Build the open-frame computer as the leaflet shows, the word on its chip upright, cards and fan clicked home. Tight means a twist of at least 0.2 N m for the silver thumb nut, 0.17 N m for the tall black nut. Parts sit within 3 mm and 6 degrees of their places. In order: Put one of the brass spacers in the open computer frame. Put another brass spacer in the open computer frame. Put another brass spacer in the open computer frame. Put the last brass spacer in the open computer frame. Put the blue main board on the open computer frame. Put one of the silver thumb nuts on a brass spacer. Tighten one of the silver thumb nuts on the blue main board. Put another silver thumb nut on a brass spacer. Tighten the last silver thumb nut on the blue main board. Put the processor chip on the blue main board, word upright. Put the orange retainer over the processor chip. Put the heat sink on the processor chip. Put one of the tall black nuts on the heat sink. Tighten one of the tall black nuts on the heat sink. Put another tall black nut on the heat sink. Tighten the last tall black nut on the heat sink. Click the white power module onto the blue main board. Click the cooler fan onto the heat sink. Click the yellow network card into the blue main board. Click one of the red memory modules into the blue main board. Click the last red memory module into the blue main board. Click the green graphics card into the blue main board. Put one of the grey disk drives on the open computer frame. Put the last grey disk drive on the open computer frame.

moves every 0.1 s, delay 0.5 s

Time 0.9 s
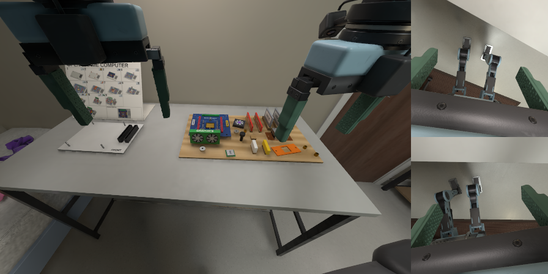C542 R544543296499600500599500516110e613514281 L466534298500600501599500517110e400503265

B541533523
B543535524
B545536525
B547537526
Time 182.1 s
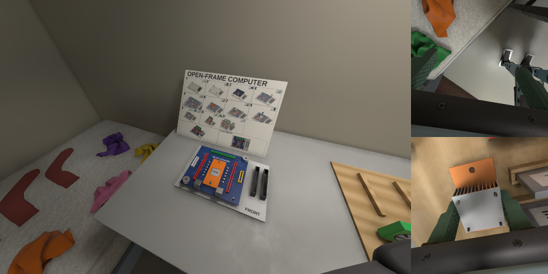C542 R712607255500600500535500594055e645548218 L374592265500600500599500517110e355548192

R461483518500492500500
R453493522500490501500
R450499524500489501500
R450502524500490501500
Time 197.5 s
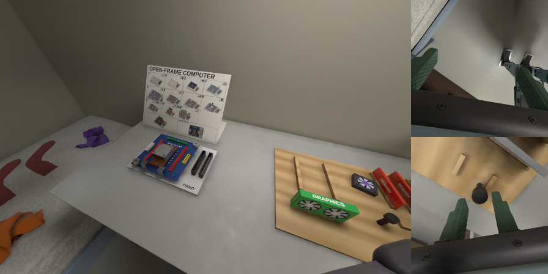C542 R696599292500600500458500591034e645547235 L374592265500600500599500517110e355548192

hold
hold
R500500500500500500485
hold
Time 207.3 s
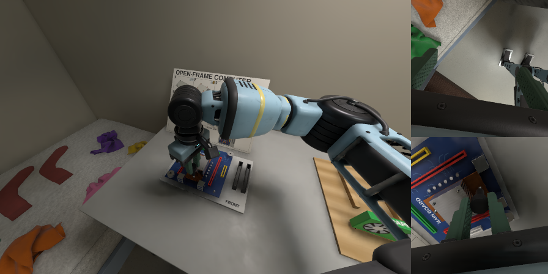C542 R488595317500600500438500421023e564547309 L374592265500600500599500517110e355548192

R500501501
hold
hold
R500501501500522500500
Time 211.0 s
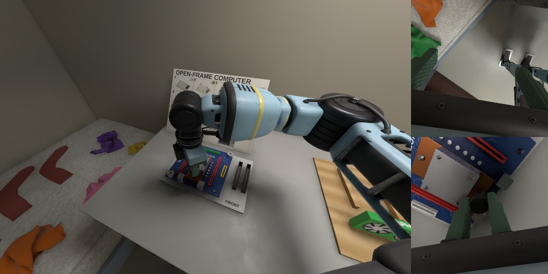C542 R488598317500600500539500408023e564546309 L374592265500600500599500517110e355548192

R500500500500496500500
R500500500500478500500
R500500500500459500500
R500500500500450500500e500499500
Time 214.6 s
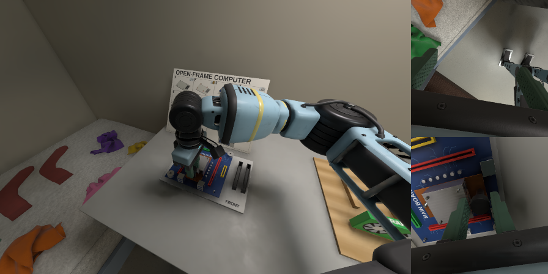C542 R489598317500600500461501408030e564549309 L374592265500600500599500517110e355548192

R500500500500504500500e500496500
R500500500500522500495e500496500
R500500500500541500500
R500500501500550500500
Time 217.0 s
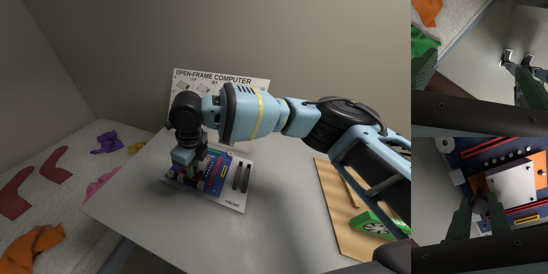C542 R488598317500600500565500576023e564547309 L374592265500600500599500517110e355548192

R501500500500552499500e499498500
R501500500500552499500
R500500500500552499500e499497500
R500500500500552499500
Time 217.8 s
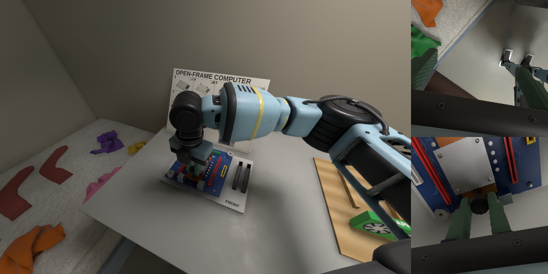C542 R488598317500600500576500435023e564546309 L374592265500600500599500517110e355548192

hold
R500500500500500500510
R500500500500500500507
hold
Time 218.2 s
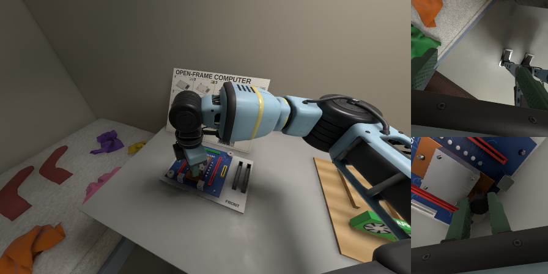C542 R488598317500600500539500408023e564546309 L374592265500600500599500517110e355548192

hold
R500500500500496500500
R500500500500478500500e499498500
R500500500500459500500
R500500500500450500500
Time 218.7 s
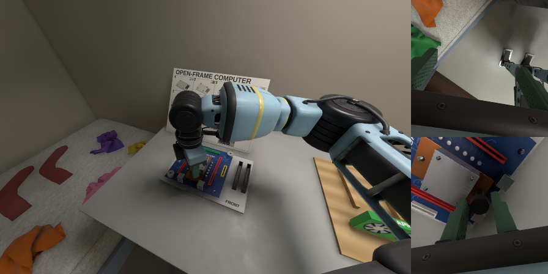C542 R488598317500600500538500408030e564546309 L374592265500600500599500517110e355548192

R500500500500448500500e499500500
R500500500500448500500
R500500500500448500500
R500500500499448500500e500499500
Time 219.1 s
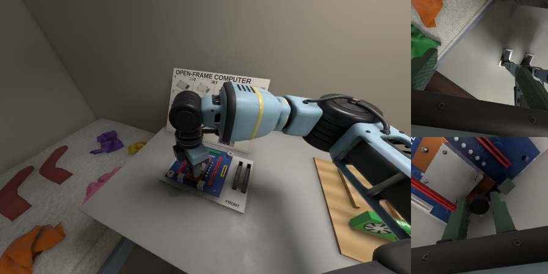C542 R488598317500600500566500425030e564546309 L374592265500600500599500517110e355548192

R500499500499448500500
R500500500500448500500
R500500500500448500500
R500500500500448500500e500499500
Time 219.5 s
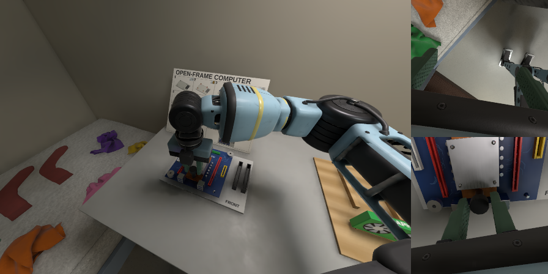C542 R488598317500600500600500493030e564547309 L374592265500600500599500517110e355548192

R500500500500448500500
R500500500500448500500
R500500500500448500500e500500500
R500500500500449500500
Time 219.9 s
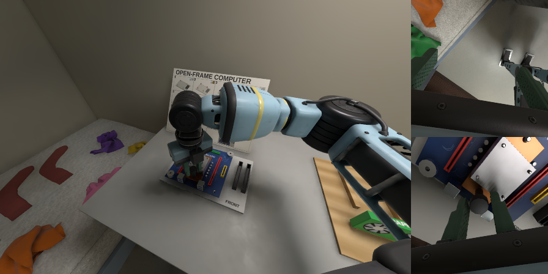C542 R488598317500600500576500565030e564547309 L374592265500600500599500517110e355548192

R500500500500449500500
R500500500500448500500e499500500
R500500500500448500500
R500500500500448500500
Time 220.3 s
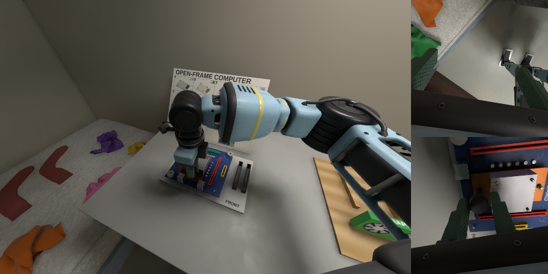C542 R488598317500600500507500600030e564547309 L374592265500600500599500517110e355548192

R500501500500448500500e500499500
R500500500500448500500
R500499500500448500500
R500500500499448500500
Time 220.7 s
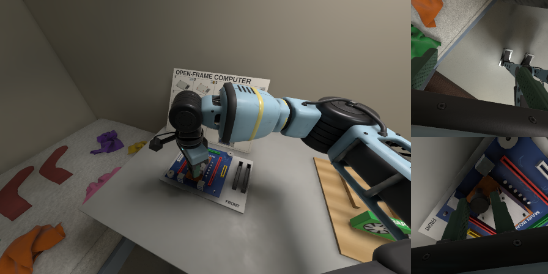C542 R488598317500600500435500576030e564547309 L374592265500600500599500517110e355548192

R500500500499448500500e500499500
R500500500500448500500
R500499500500448500500
R500500500500448500500e500500500
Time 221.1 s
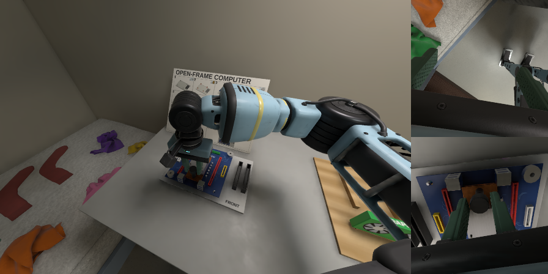C542 R488598317500600500400500508030e564548309 L374592265500600500599500517110e355548192

R500500500500452501500
R500500500500470501500
R500500500500489500500
hold
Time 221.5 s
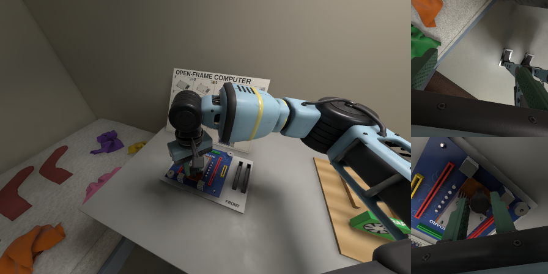C542 R489598317501600500424501435030e564548309 L374592265500600500599500517110e355548192

R500500500500500500489
hold
hold
hold
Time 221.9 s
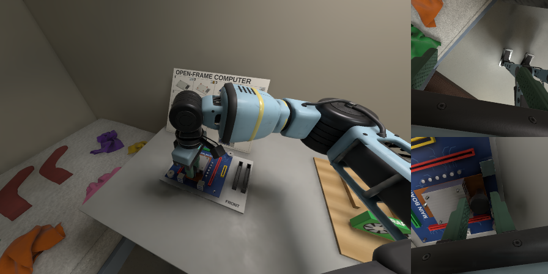C542 R488598317500600500461500408030e564548309 L374592265500600500599500517110e355548192

R500500500500504500500
R500500500500522500495
R500500500500541500500e500498500
R500500500500550500500
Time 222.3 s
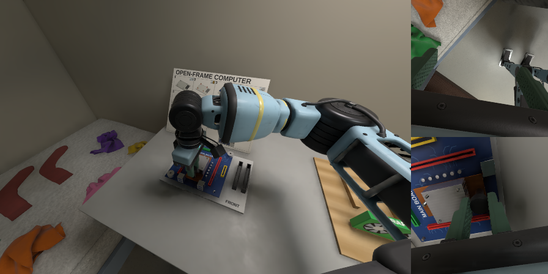C542 R488598317500600500461500408024e564548309 L374592265500600500599500517110e355548192

R500500501500552500500
R500500501500553500500e500498500
R500500501500552500500
R500500501500552500500
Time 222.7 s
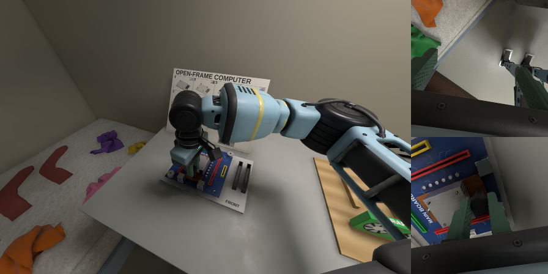C542 R488598317500600500434500425023e564548309 L374592265500600500599500517110e355548192

R501500501500552499500
R501500501500552499500e499497500
R501500501500552499500
R501500501500552499500
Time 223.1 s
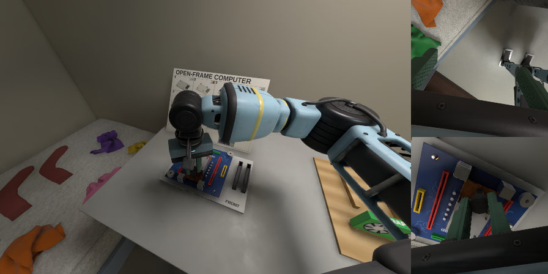C542 R488598317500600500400500493023e564547309 L374592265500600500599500517110e355548192

R501500501500552499500e499498500
R501500501500552499500
R501500500500552499500
R501500500500552499500
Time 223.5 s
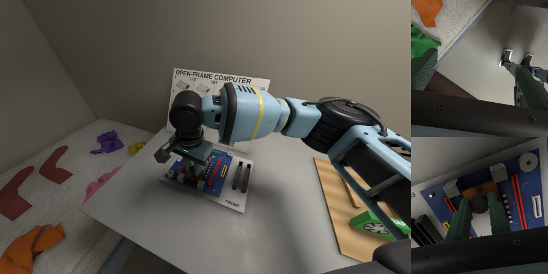C542 R488598317500600500424500565023e564547309 L374592265500600500599500517110e355548192

R501500500500552499500e499498500
R501500500500552499500
R501500500500552500500
R501500500500552500500e500497500
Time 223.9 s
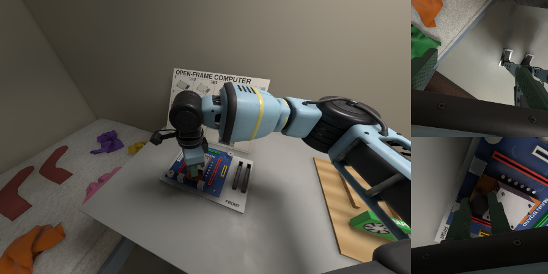C542 R488598317500600500493500600023e564547309 L374592265500600500599500517110e355548192

R501500500500552499500
R501500500500552499500
R501500500500552500500
R501500500500552500500e500497500
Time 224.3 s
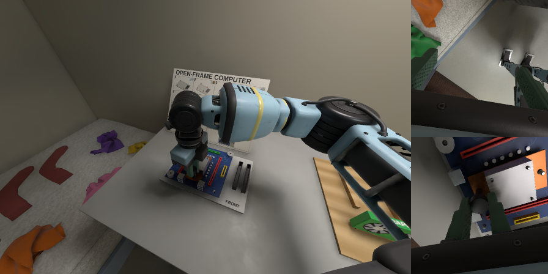C542 R488598317500600500565500576023e564547309 L374592265500600500599500517110e355548192

R501500500500552499500
R500500500500552499500
R500500500500552499500e499498500
R500500500500552499500
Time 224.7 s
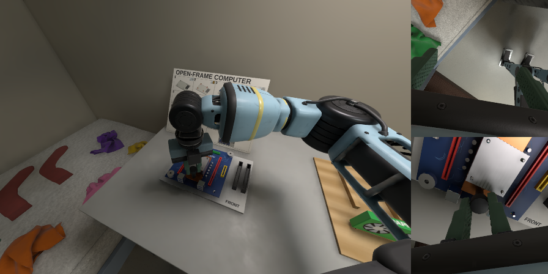C542 R488598317500600500600500507023e564547309 L374592265500600500599500517110e355548192

R500500500500548499500
R500500500500530500500
R500500500500511500500
hold
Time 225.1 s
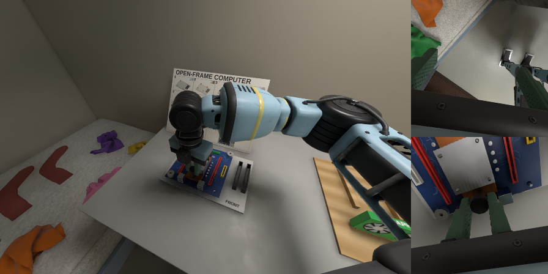C542 R488598317500600500576500435023e564546309 L374592265500600500599500517110e355548192

hold
R500500500500500500510
R500500500500500500507
hold
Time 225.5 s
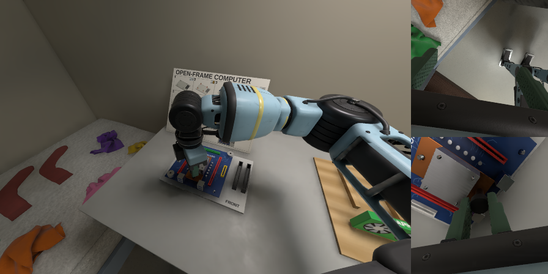C542 R488598317500600500539500408023e564546309 L374592265500600500599500517110e355548192

hold
R500500500500488500500
R500500500500467500500e499499500
R500500500500453500500
R500500500500449500500e499500500
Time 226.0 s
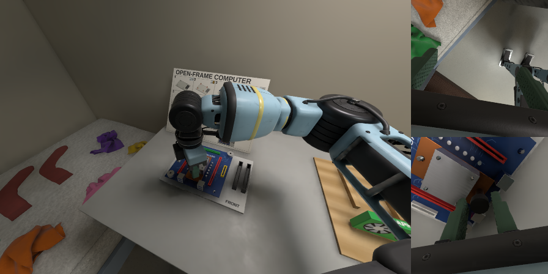C542 R488598317500600500538500408030e564546309 L374592265500600500599500517110e355548192

R500500500500448500500
R500500500500448500500e500499500
R500500500499448500500
R500500500499448500500
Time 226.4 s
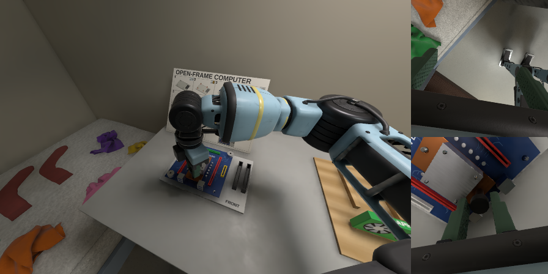C542 R488598317500600500566500425030e564546309 L374592265500600500599500517110e355548192

R500500500500448500500e500500500
R500500500500448500500
R500500500500448500500
R500500500500448500500e500500500
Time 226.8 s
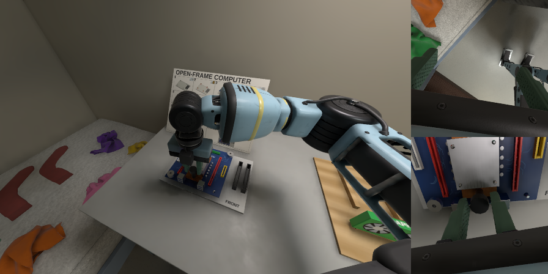C542 R488598317500600500600500493030e564546309 L374592265500600500599500517110e355548192

R500500500500448500500
R500500500500448500500
R500500500500448500500e500499500
R500500500500448500500
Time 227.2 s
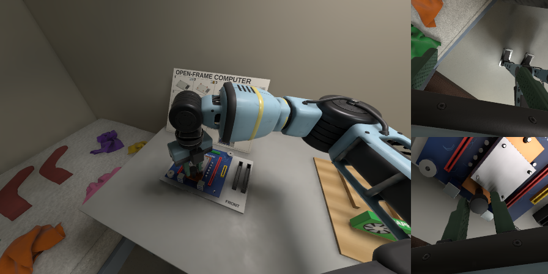C542 R488598317500600500576500565030e564547309 L374592265500600500599500517110e355548192

R500500500500448500500
R500500500500448500500
R500500500500448500500e500498500
R500500500500448500500
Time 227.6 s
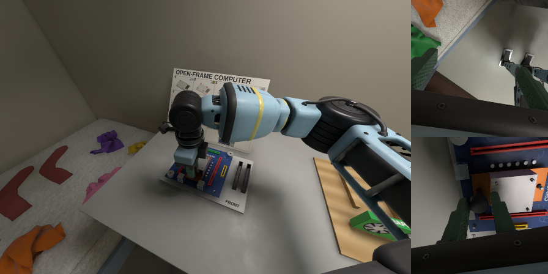C542 R488598317500600500507500600030e564547309 L374592265500600500599500517110e355548192

R500500500500448500500
R500500500500448500500
R500500500500448500500e500499500
R500500500500448500500
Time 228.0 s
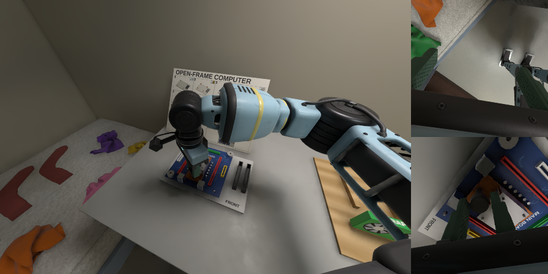C542 R488598317500600500434500575030e564547309 L374592265500600500599500517110e355548192

R500499500500460500500
R500500500499481500500
hold
hold
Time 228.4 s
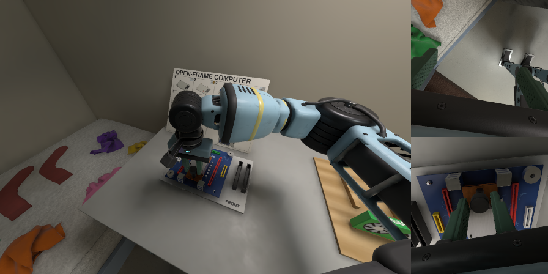C542 R488598317500600500400500507030e564548309 L374592265500600500599500517110e355548192

R500500500501500500489
hold
R501500500500500500500
hold
